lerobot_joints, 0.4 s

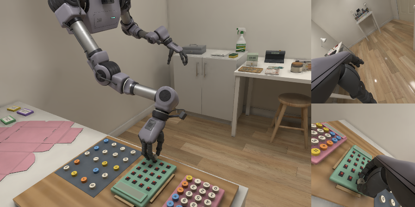R joints 26 4 53 -31 -91 111, 495 -416 67, 0 0 -100, -34 -94 0, 14, tips 15 32 124, 22 61 125, 5 60 125, -12 43 56, -28 40 51. L joints -40 50 136 13 -55 42, 325 366 202, 0 0 -100, -100 0 0, 96, tips 15 12 123, 26 -105 124, 5 -106 125, -16 -106 122, -40 -102 103. Torso joints 692. Base. Camera 800 -1012 588, -39 82 -42, 91 40 -8
{"right_j1.pos": 25.6, "right_j2.pos": 4.0, "right_j3.pos": 52.6, "right_j4.pos": -31.4, "right_j5.pos": -91.0, "right_j6.pos": 110.6, "right_grip.pos": 14, "right_thumb_x.pos": 15.2, "right_thumb_y.pos": 31.8, "right_thumb_z.pos": 123.8, "right_index_x.pos": 21.7, "right_index_y.pos": 61.2, "right_index_z.pos": 124.9, "right_middle_x.pos": 5.0, "right_middle_y.pos": 60.1, "right_middle_z.pos": 124.8, "right_ring_x.pos": -11.8, "right_ring_y.pos": 42.8, "right_ring_z.pos": 55.7, "right_little_x.pos": -27.8, "right_little_y.pos": 40.3, "right_little_z.pos": 50.6, "left_j1.pos": -39.6, "left_j2.pos": 50.0, "left_j3.pos": 135.5, "left_j4.pos": 12.5, "left_j5.pos": -54.9, "left_j6.pos": 41.9, "left_grip.pos": 100, "left_thumb_x.pos": 15.0, "left_thumb_y.pos": 12.0, "left_thumb_z.pos": 123.1, "left_index_x.pos": 25.9, "left_index_y.pos": -105.4, "left_index_z.pos": 124.4, "left_middle_x.pos": 5.0, "left_middle_y.pos": -106.2, "left_middle_z.pos": 125.3, "left_ring_x.pos": -16.1, "left_ring_y.pos": -106.3, "left_ring_z.pos": 121.7, "left_little_x.pos": -39.7, "left_little_y.pos": -102.0, "left_little_z.pos": 103.2, "t1.pos": 692.1, "forward.pos": 0.0, "left.pos": 0.0, "turn_left.pos": 0.0}

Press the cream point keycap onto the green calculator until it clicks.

{"right_j1.pos": 25.5, "right_j2.pos": 4.0, "right_j3.pos": 52.4, "right_j4.pos": -31.4, "right_j5.pos": -90.6, "right_j6.pos": 110.7, "right_grip.pos": 0, "right_thumb_x.pos": 16.1, "right_thumb_y.pos": 41.0, "right_thumb_z.pos": 121.4, "right_index_x.pos": 21.7, "right_index_y.pos": 55.6, "right_index_z.pos": 123.1, "right_middle_x.pos": 5.0, "right_middle_y.pos": 55.4, "right_middle_z.pos": 122.9, "right_ring_x.pos": -11.7, "right_ring_y.pos": 42.8, "right_ring_z.pos": 55.7, "right_little_x.pos": -27.4, "right_little_y.pos": 39.6, "right_little_z.pos": 51.2, "left_j1.pos": -39.5, "left_j2.pos": 50.0, "left_j3.pos": 135.5, "left_j4.pos": 12.6, "left_j5.pos": -54.9, "left_j6.pos": 41.9, "left_grip.pos": 100, "left_thumb_x.pos": 15.0, "left_thumb_y.pos": 11.9, "left_thumb_z.pos": 123.1, "left_index_x.pos": 25.9, "left_index_y.pos": -105.4, "left_index_z.pos": 124.4, "left_middle_x.pos": 5.0, "left_middle_y.pos": -106.2, "left_middle_z.pos": 125.3, "left_ring_x.pos": -16.1, "left_ring_y.pos": -106.3, "left_ring_z.pos": 121.7, "left_little_x.pos": -39.7, "left_little_y.pos": -102.0, "left_little_z.pos": 103.2, "t1.pos": 692.1, "forward.pos": 0.0, "left.pos": 0.0, "turn_left.pos": 0.0}
